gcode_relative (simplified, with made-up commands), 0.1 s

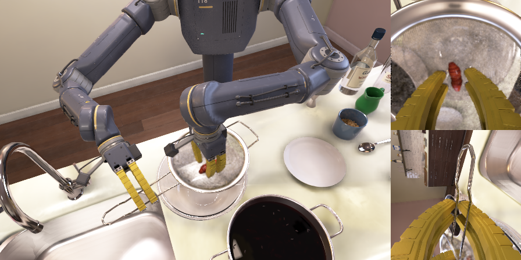R 785 -191 1125, 71 54 -45, -36 -28 -89, 2. L 649 -51 1077, 0 0 -100, -86 -51 0, 34. Camera 997 -37 1665, -63 -7 -78, -2 100 -8

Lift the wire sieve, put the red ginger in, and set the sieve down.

T1 G91 G1 X0.0 Y0.0 Z0.0 A0.0 B0.0 C0.0 S0.1
T2 G91 G1 X0.0 Y0.0 Z14.4 A0.0 B0.0 C0.0 S32.7
